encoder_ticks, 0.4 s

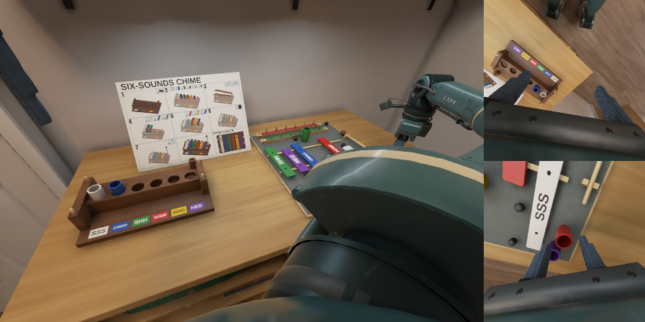R joints 83 118 -88 58 -85 88 -61, 50 -782 81, -1 0 -100, 1 -100 0, 49. L joints 144 11 -102 83 -38 97 -111, 353 -2 369, 0 0 -100, 0 100 0, 110. Torso joints 345. Base. Head -48 38. Camera 87 -64 445, 52 -59 -62, -75 -67 0
2992,3396,1045,2710,1076,3051,1352,49,3682,2177,885,2996,1613,3150,788,110,345,0,0,2048,1499,2484

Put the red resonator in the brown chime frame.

3015,3391,997,2713,1081,3022,1358,49,3684,2175,886,2985,1616,3159,785,110,340,0,0,2048,1500,2484
